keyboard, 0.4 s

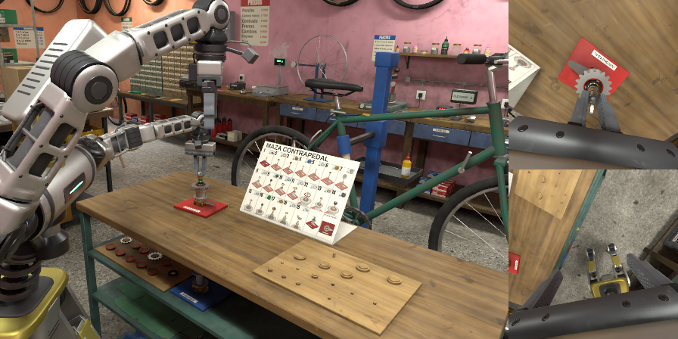R -88 165 871, 0 100 0, 4 0 -100, 110. L -196 507 1529, 0 100 0, -98 0 20, 18. Base. Camera 661, 1 31 95, 100 -3 0

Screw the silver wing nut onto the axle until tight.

L> e24 x17
